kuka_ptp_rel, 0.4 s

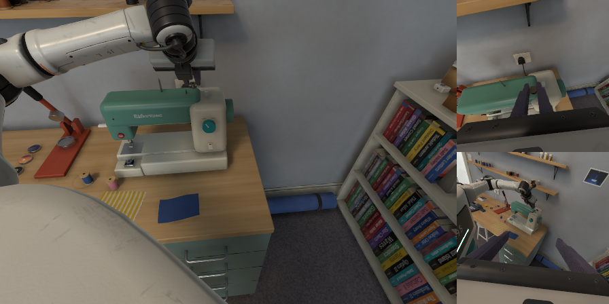R joints 62 36 -6 137 -81 91 13, 334 -65 482, 32 84 -44, 95 -31 9, 128. L joints 93 77 -81 116 -128 92 77, 514 486 317, 53 48 -70, 67 -74 0, 19. Torso joints 348. Camera 135 52 582, 57 46 -68, 63 -78 0

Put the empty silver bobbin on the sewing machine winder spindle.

R: PTP_REL {A1 -0.09, A2 0.01, A3 0.05, A4 -0.04, A5 0.01, A6 0.00, A7 -0.09}
L: PTP_REL {A1 -1.31, A2 4.27, A3 -0.18, A4 3.19, A5 -0.28, A6 -1.83, A7 0.09}
L: GRIP(0.4)
